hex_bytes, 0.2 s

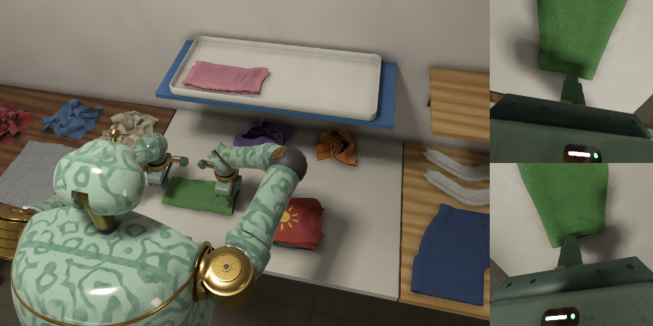R -98 1168 897, 2 100 7, 24 -7 97, 0. L -317 1171 951, 1 100 6, -23 7 -97, 0. Base. Camera 1217, -3 74 67, 100 4 0

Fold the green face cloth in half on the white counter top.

8009028A388480981CFF680471E89D783807802FFF800800800
